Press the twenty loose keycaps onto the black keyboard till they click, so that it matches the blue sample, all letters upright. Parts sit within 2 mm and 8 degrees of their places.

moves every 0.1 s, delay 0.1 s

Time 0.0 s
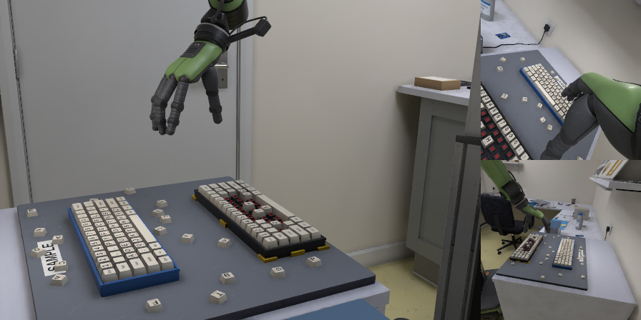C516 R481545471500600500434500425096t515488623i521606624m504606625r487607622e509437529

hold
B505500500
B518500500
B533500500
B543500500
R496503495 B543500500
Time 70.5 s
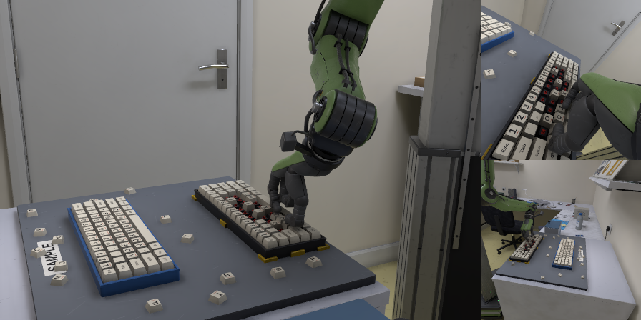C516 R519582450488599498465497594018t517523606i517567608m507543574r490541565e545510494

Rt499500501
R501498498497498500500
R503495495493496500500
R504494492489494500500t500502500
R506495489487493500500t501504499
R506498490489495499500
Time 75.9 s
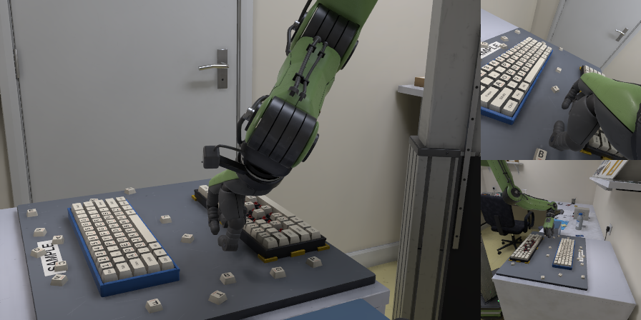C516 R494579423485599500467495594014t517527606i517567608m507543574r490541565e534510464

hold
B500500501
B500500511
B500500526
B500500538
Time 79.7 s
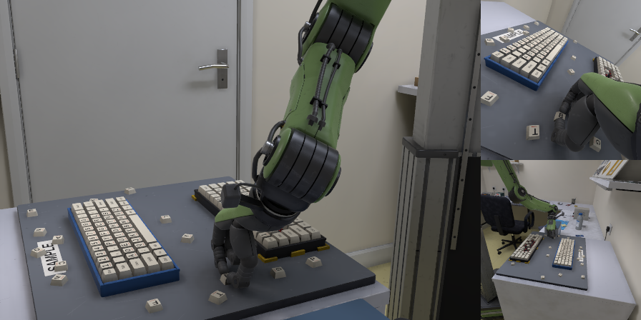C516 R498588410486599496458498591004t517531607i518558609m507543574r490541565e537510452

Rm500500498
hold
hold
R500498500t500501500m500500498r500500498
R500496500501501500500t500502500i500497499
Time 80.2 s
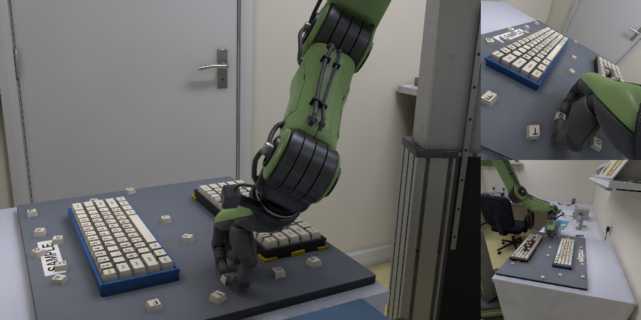C516 R498588410486599496458498591005t517531606i518558608m507543571r490541563e537510452

R500495500m500501498
R500495500501501500500t500503499r500501499
R500494500501501500500
R500493500501501500500
hold
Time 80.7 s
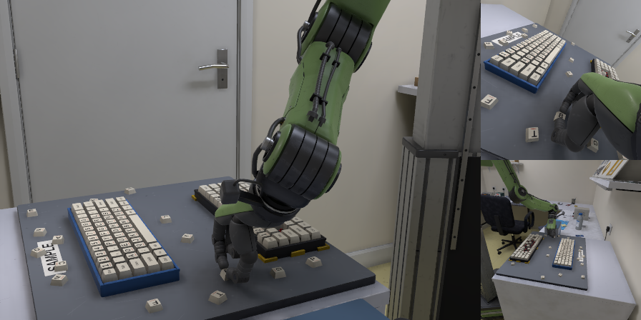C516 R498585410486599498460496591004t518532607i518558609m507544569r490542561e536510452

hold
R501499500500500500500
hold
R500500500
hold
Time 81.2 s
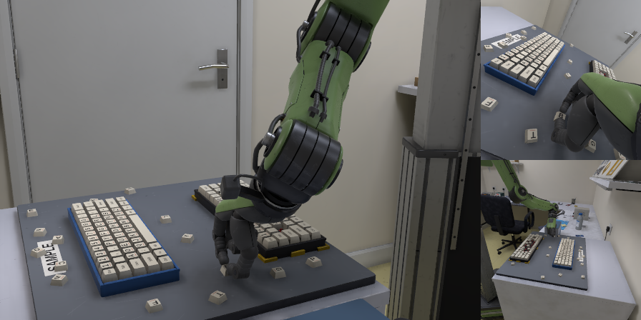C516 R498584410485599499460495591004t518532607i518558609m507544569r490542561e536510452

hold
R500497500501500500500
R501493500502501500500
R502489499502499500500
R502487497502496499500
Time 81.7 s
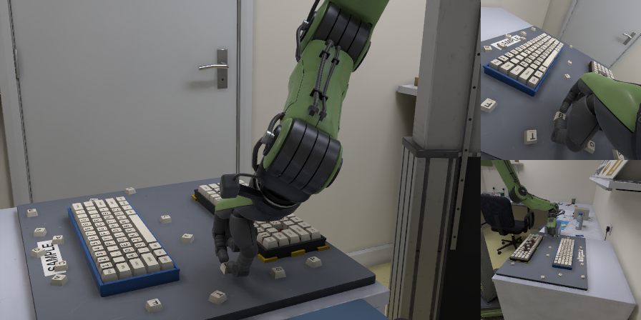C516 R498582410485599501460494592004t518532607i518558609m507544569r490542561e536510452

R504488496501492497500
R507491495500488495500
R509495495499485494500
R511497496499484494500
R512499497499484494500
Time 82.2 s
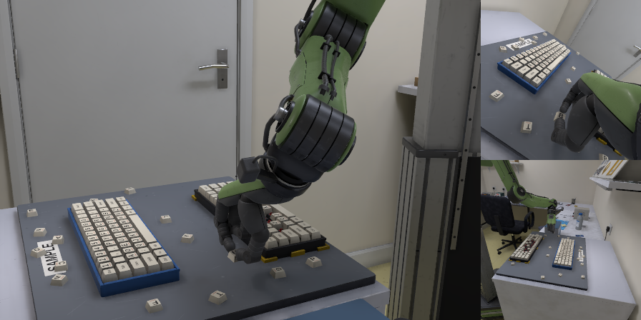C516 R502577408493600499442497582004t518532607i518558609m507544569r490542561e535510457

R513501497498485494500
R514503497498485494500
R514504499499486494500
R512504499499489495500
R510503499499492497500
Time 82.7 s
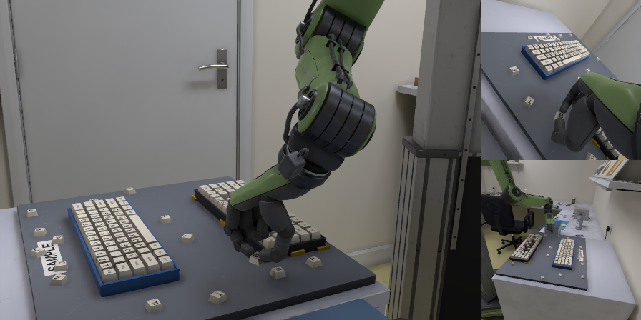C516 R509578407504600497422506563004t518532607i518558609m507544569r490542561e537511464

R506502500499495498500
hold
hold
hold
B500500497
B500500488
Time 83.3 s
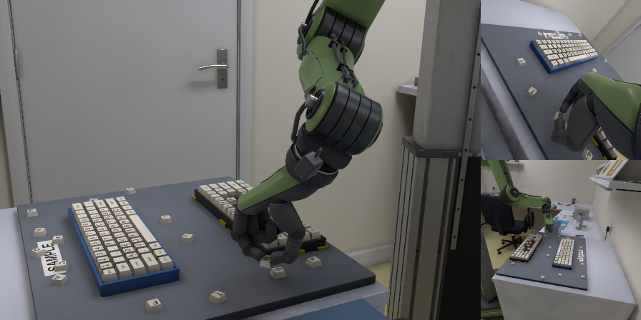C516 R511579407507600496419508558004t518532607i518558609m507544569r490542561e537511466

B500500475
R500500501 B500500461
B500500449
B500500439
R500500501 B500500432
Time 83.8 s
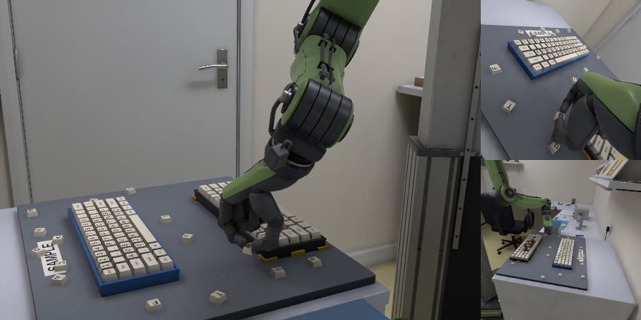C516 R503579422506600495427508568004t518532607i518558609m507544569r490542561e536511479

R500500501 B500500427
B500500425
R500500501500501500500 B500500425
B500500427
R500499500500500500500 B500500431
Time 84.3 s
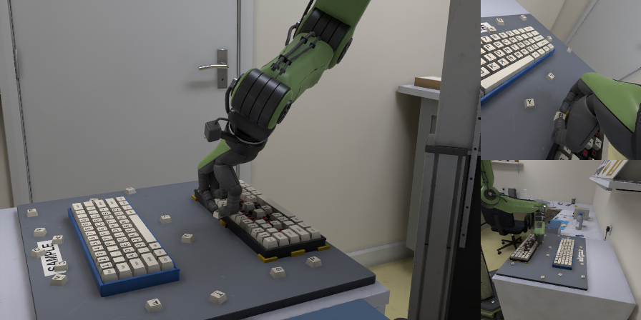C516 R492579456504600494449508586004t518532607i518558609m507544569r490542561e540511501

R500499499 B500500439
B500500448
B500500460
B500500473
R500500499 B500500486
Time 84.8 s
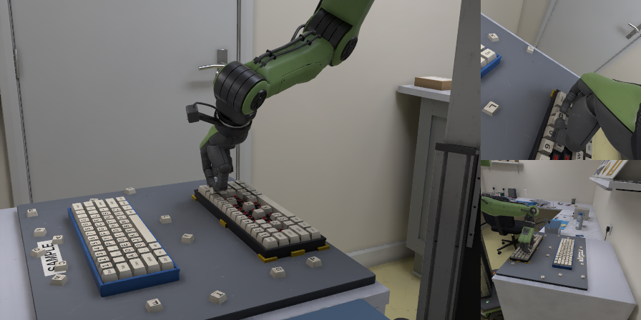C516 R490579482503600493467508594004t518532607i518558609m507544569r490542561e545511514

hold
R500499499
hold
hold
R500500500500499500500
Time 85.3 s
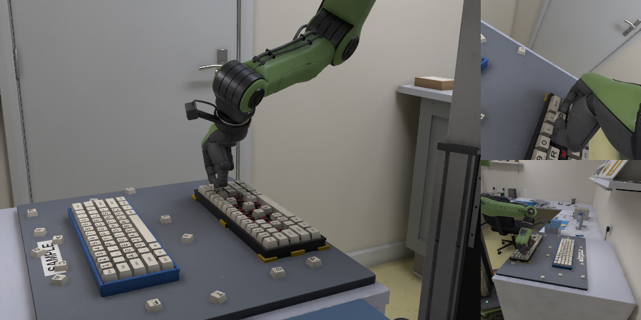C516 R490579482503600493468508594004t518532607i518558609m507544569r490542561e546511515

R500500499499496500500
R500499497498491500500
R501498496497487500500
R502498495496484500500
R502499495496482501500
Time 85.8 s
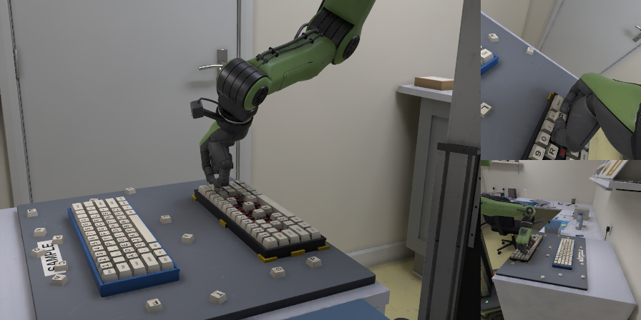C516 R490578481505599490454511588004t518532607i518558609m507544569r490542561e547510519

R502499494496482501500
R503498493496482501500
R504499493497481501500
R505499494497481501500
R506499494497481501500
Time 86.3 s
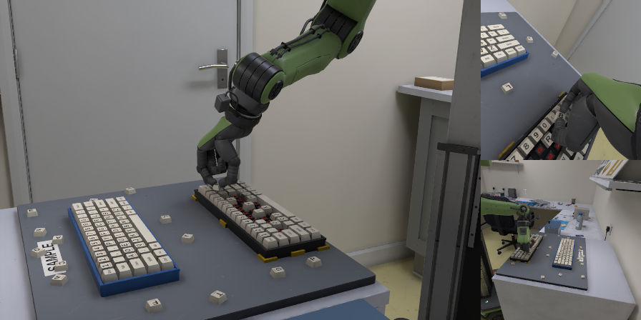C516 R492578478508599485427516566004t518532607i518558609m507544569r490542561e551508527

R507499493497481501500
R507500493498482501500
R507500493498482501500
R508500493498481502500
R509500493498481502500
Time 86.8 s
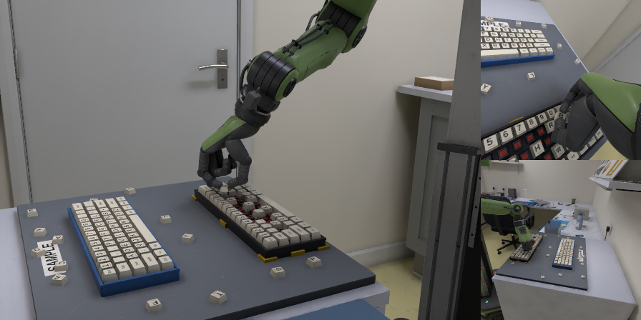C516 R495577474511598485408516536004t518532607i518558609m507544569r490542561e554505533

R510501494498481502500
R511501494498481503500
R511501493498482503500
R511501492498482503500
R512501493499481504500
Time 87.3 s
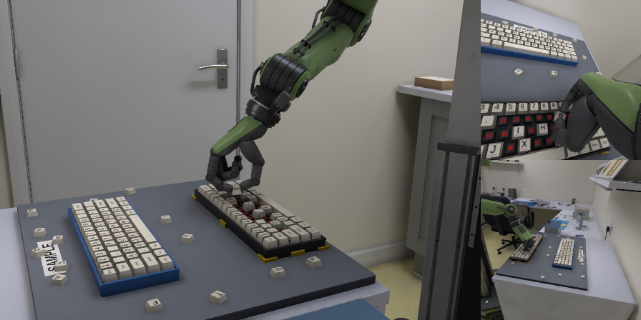C516 R501578471512598485401512502004t518532607i518558609m507544569r490542561e557503538

R513502494499481504500
R513502494499482504500
R513502495499483505500
R513502495499484505500
R511502497499486504500
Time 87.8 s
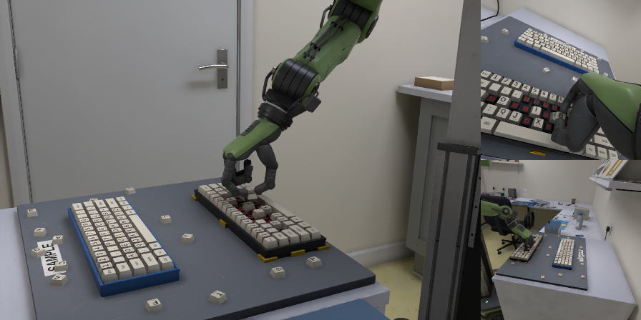C516 R507578468508599487405504468004t518532607i518558609m507544569r490542561e562501541

R509502498499490504500
R505501499499495502500
hold
R501500500
R501500500500500500500
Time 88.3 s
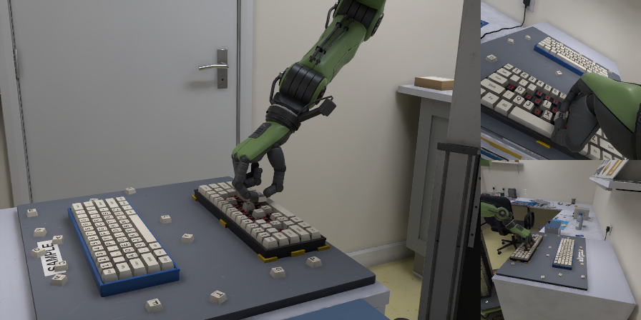C516 R510579467506599487410499457004t518532607i518558609m507544569r490542561e564501542

hold
R500503499
R500505499500499500500
R500505499500500500500
R500504499
hold
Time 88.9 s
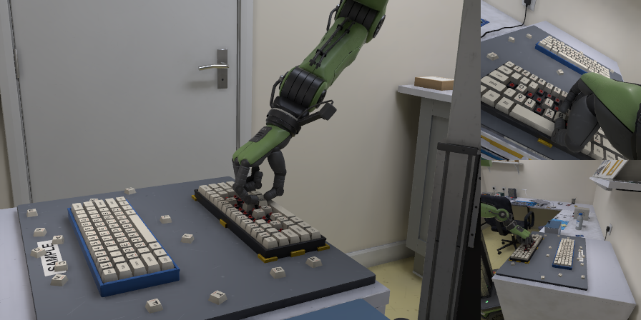C516 R510581466506599487410499456004t518532607i518558609m507544569r490542561e565502541

hold
R500500500
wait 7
R499501500
hold
hold
hold
hold
Rt500501499i501498499
Rt499500500i500499500
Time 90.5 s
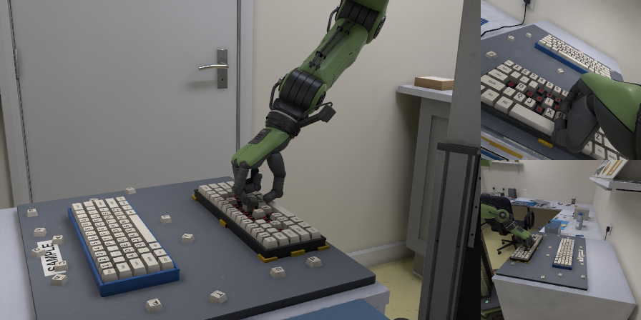C516 R510582466505599487410499457004t518532607i518558609m507544569r490542561e565502540

Rt500498500i500502500
Rt500496501i499503500
Rt500495501i499505500
Rt500493501i499508500m500500501r500500501
Rt500493501i500506499m500500503r500499503
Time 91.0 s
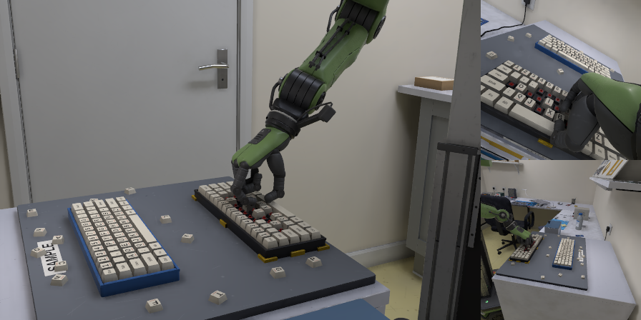C516 R510582466505599487410499457012t517527607i517564609m507544569r490542561e565502540

Rt500494500i500503499m500499504r500499504
R501500500501501499500t499496499
R505497501503504497500t499498499m499500502
R508493502506507495500t500501499r500500501
R513494504508510493500t501504500m500500501
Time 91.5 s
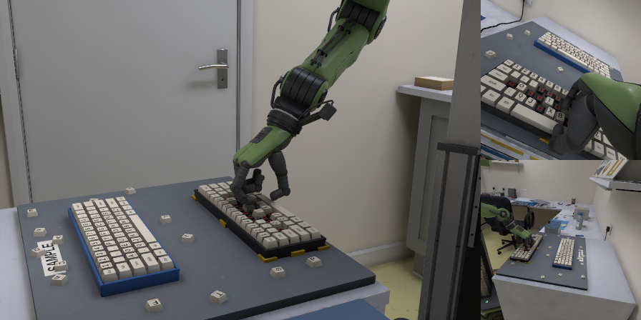C516 R512580467509599491408505462018t517522606i517567608m506544573r490541565e565503540

R514497505508511492500
R510500503505507495500t500503500
R504502501502503498500
R501503500
R500504500
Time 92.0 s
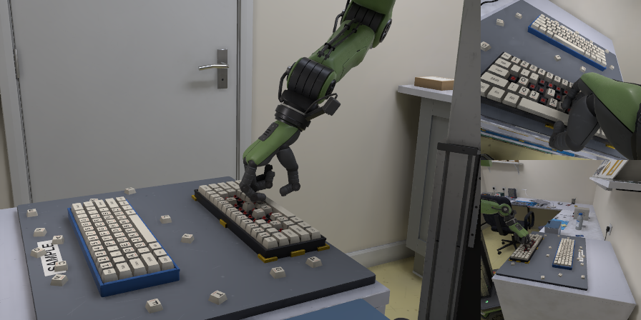C516 R516580469516599498405515473014t517527606i517567608m506543574r490541566e567504538

R500505500500499500500
R501506499
R502508499500499500500
R502509500
Ri499502503
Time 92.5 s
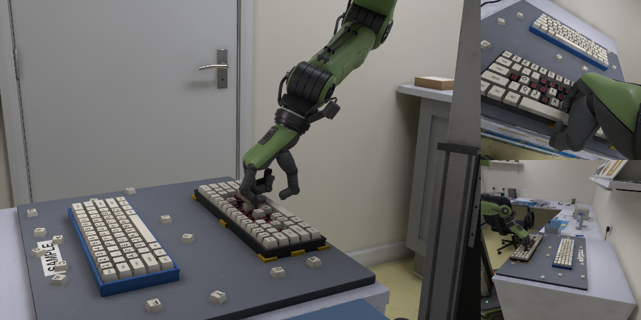C516 R516582468516599497405514471012t517527606i518565605m507543574r490541566e568505537

Ri499503504
Ri499504504
R503507501i499505505
Ri498506505
R502507502i498506506
R500508503i498507506
Ri498508506
Ri498509506
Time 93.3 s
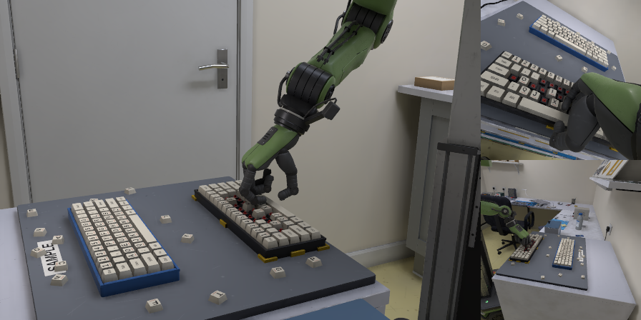C516 R515582468515599496405513471011t517527606i518563606m507543574r490541566e567505537

R504508501i498511506
R505508499501499498500
R505508499i497512506
R504507499
R502501500502501498500i498511506
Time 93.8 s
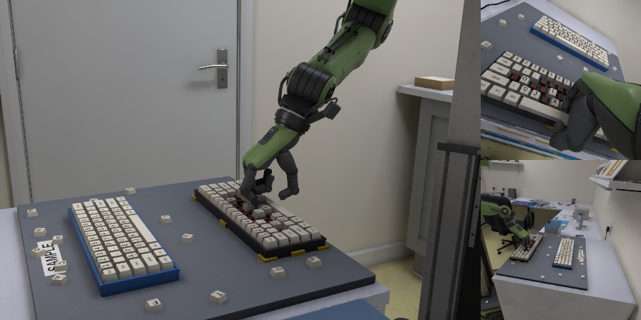C516 R516582468515599496405513470013t517527606i518566607m507543574r490541566e568505537

R499494501502502499500i498511506
R494490499502503499500
R492489498502504500500i499503501
R495492498i501493496
R499497499501501500500i502491495
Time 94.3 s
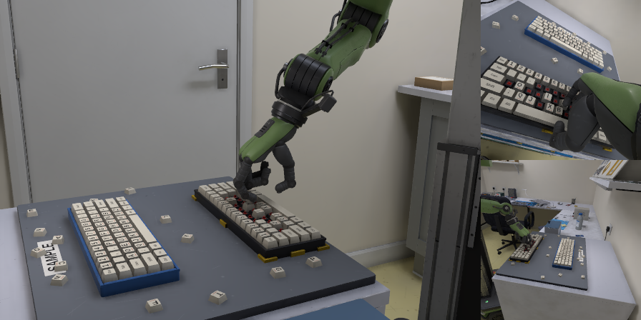C516 R513577468515599498404514475018t517526606i515576613m507543574r490541566e565504538

hold
hold
hold
hold
R493499492500497502500
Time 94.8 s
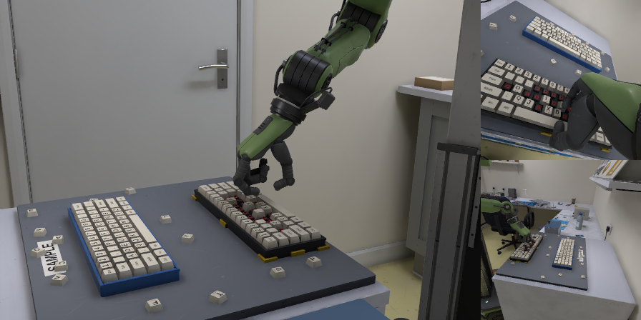C516 R513577468516599499404515476014t517527606i517568608m507543574r490541566e565504537

R486497482500494503500
R479496473501491505500
R474496467501489506500
R470496463501488507500
R469496461502487507500
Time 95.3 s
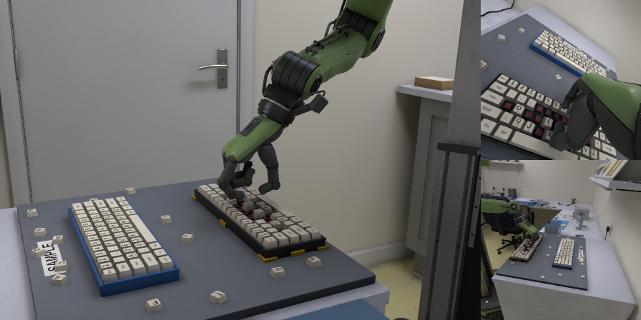C516 R503575456507600501408507462014t517527606i517568608m507543574r490541566e560511525

R469499460503487507500
R469502461503487507500
R471506462503487506500
R474508465503488506500
R478507471503490505500
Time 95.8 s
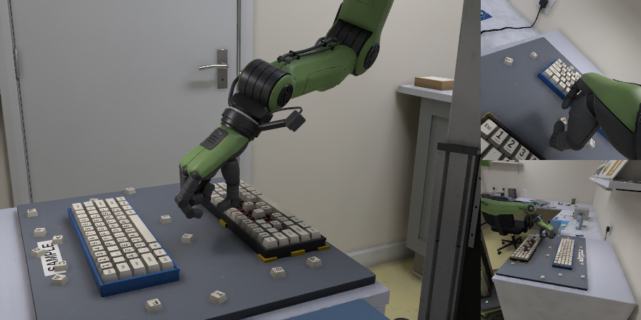C516 R487577435494600507419500441014t517527606i517568608m507543574r490541566e552516502

R484506479502493503500
R491503490501496502500
hold
R500500501
hold
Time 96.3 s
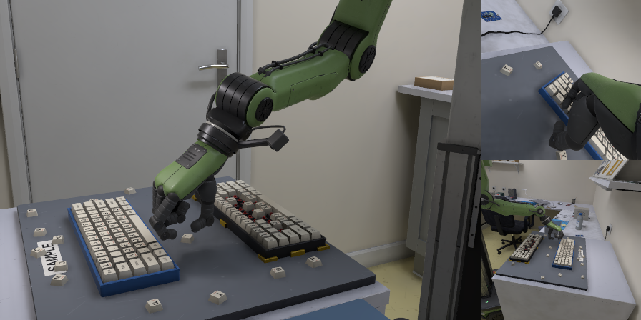C516 R481579427489599509425498434014t517527606i517568608m507543574r490541566e549516495

R501500499
B500500510
B500500528
B500500546
R500500498 B500500554
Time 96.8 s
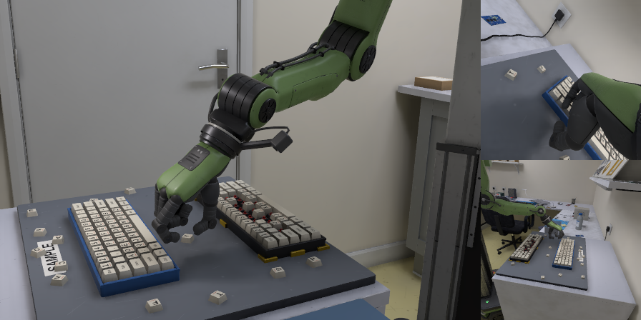C516 R484579420489599508429498430014t517527606i517568608m507543574r490541566e548516490

B500500553
B500500544
B500500527
R500499502
R500500502
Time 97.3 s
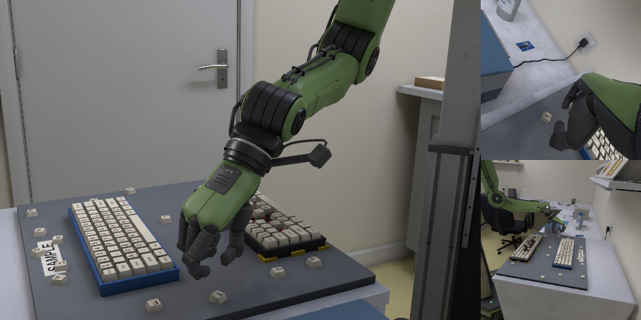C516 R494579399488599507440498420014t517527606i517568608m507543574r490541566e547516480

hold
hold
hold
R501510496500500499500
R500519493500500498500
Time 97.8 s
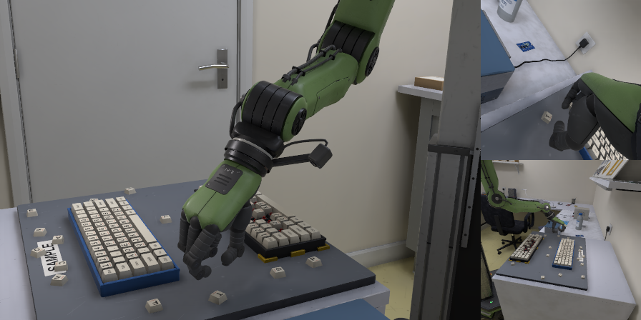C516 R494579400488599507440498420014t517527606i517568608m507543574r490541566e547516480

R500520494
R500516497
R500509499
R500503500500500500500
hold
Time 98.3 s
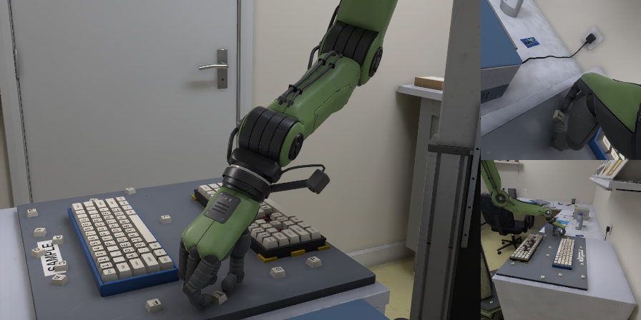C516 R494587398490599507440499420014t517527606i517568608m507543574r490541566e547516475

hold
Rt500501500i500496500
Rt500502500i500495500
Rt500502500i500495500
Rt501503500i501495500
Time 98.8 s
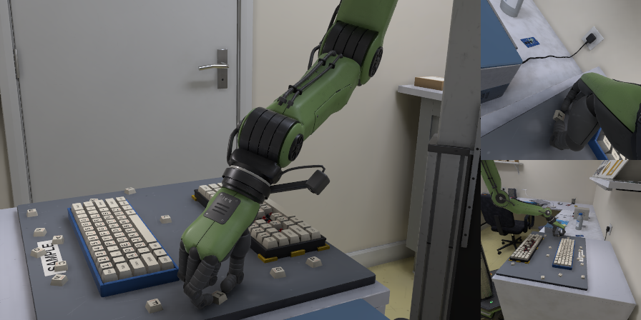C516 R494588398490599507440499420010t517529606i518563608m507543574r490541566e547516475

Rt501503500i501495500
Rt500503500i501495500
Rt500503500i501495500
Ri500497500
Rt500500499i500498498m500500499r500500499
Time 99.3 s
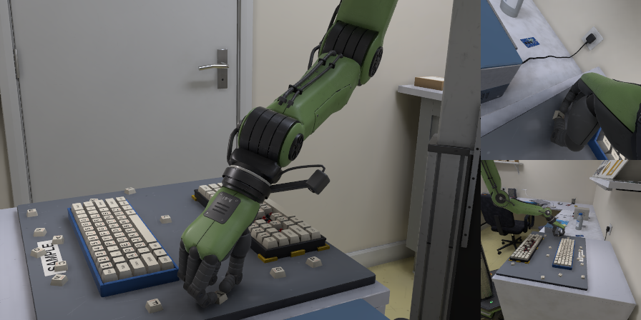C516 R494587398490599507440499420004t518532607i519558609m507543574r490541566e547516475

Rm500500498r500500498
Rm500500497
Rr500500498
hold
hold
R500498500t500502499m500500499r500500499
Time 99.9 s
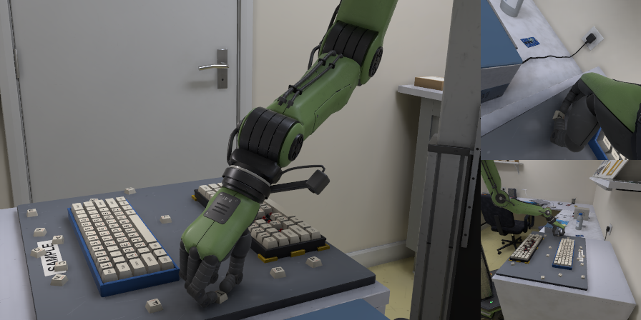C516 R494588398490599507440499420005t518531606i518558608m507543571r490541563e547516475

R500497500m500500498
R500495500499499501500r500501498
R500494500
R500493499499499501500
R500494499499499501500
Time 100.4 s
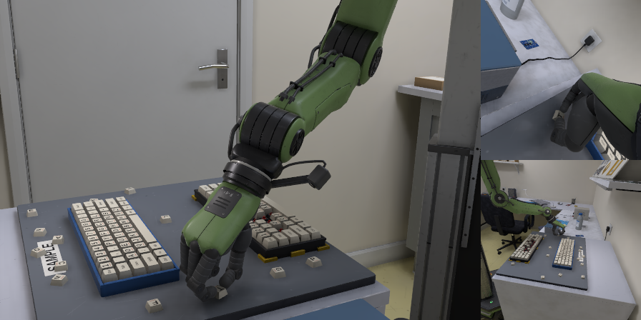C516 R494585398488599506441498419004t518532606i518558608m507543569r490542561e547516477

R500496500
hold
hold
hold
R501497500499500501500
R500492501
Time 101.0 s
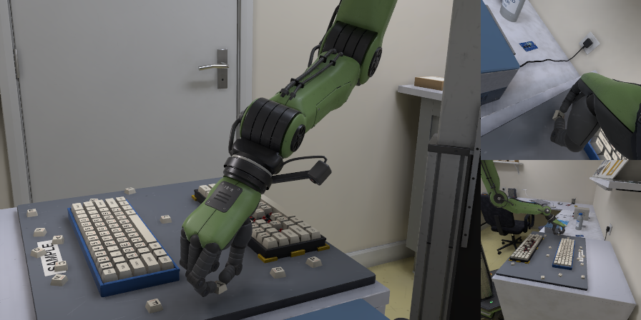C516 R494583398487599504441496419004t518532606i518558608m507543569r490542561e548516478

R499488505499502500500
R499487509499506498500
R498491515499511495500
R497495521500515493500
R496497523500517493500
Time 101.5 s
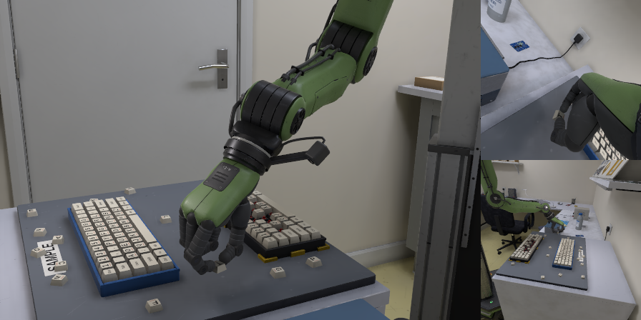C516 R493579404494600504430499429004t518532606i518558608m507543569r490542561e546516484

R497498523500517493500
R498499522501518493500
R498499523501518493500
R499499523501518494500
R499499523502518495500
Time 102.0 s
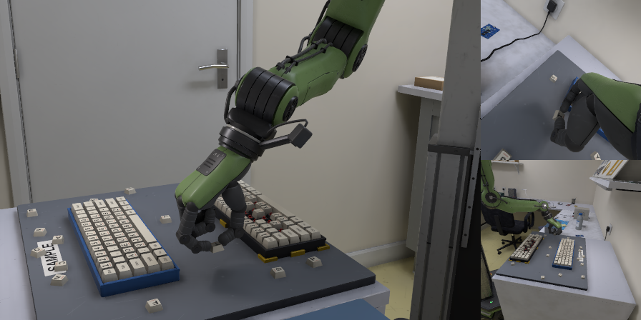C516 R492578417508600505411510456004t518532606i518558608m507543569r490542561e544514491

R500499523502518495500
R500499523502518496500
R500499523502518497500
R501499523502519497500
R502499523502519497500
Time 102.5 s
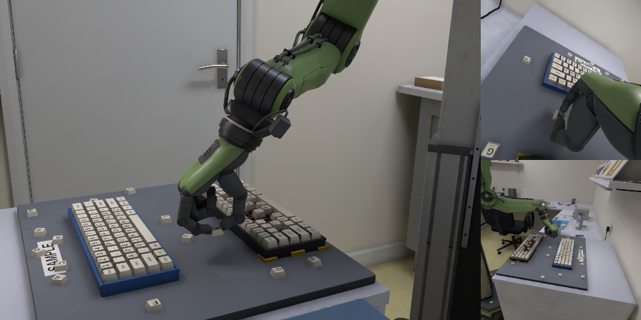C516 R493577429517598503402518489004t518532606i518558608m507543569r490542561e542513497

R502500523502518498500
R503500523503518498500
R503500522503519499500
R504500522503519499500
R504500523503518500500
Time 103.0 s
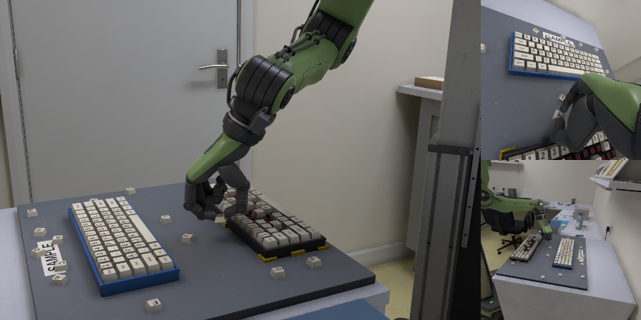C516 R495577443521598500406520528004t518532606i518558608m507543569r490542561e541511501

R504500523503518501500
R505501523504519501500
R506501522504519501500
R506501522504518502500
R507501522504518502500
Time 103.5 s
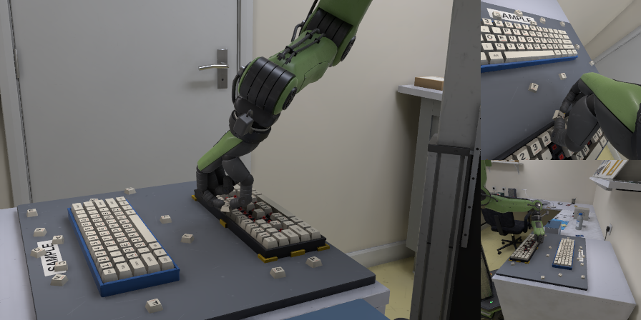C516 R497578454518598500419515557004t518532606i518558608m507543569r490542561e542510505

R508501522505518502500
R508501522505518503500
R508501522505518503500
R509501521505517503500
R509502520505516504500
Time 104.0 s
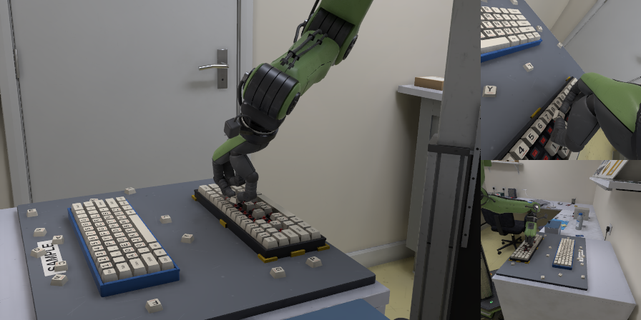C516 R501579466513599503442505581004t518532606i518558608m507543569r490542561e544510507

R508501517505514503500
R506501513504511503500
R503500507
R501500503
hold
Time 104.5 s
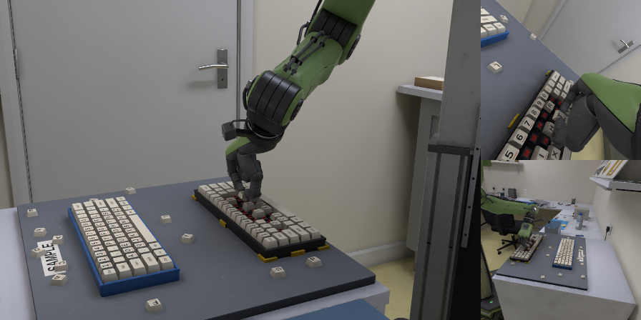C516 R504579472509599506455499589004t518532606i518558608m507543569r490542561e545510508

hold
R500502500
R499505501
R500506500
R500504499
R500502500500500500500
